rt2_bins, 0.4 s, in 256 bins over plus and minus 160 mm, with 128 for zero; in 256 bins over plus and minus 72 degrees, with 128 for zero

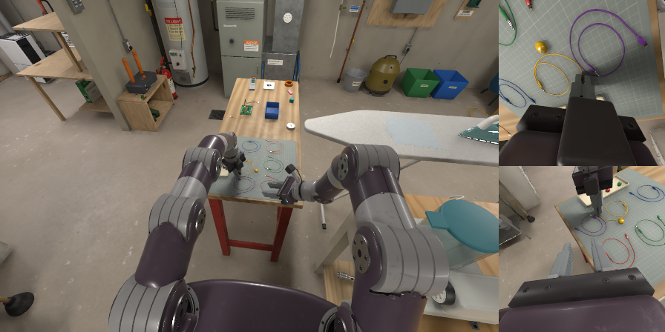R 508 -3 106, 33 76 -56, 92 -40 1, 36. L 645 146 17, 12 -12 -99, -76 63 -16, 5. Camera 22 10 792, 65 8 -75, 13 -99 0

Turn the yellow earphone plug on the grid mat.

0 128 128 128 128 128 128 157 128 129 126 129 127 122 202
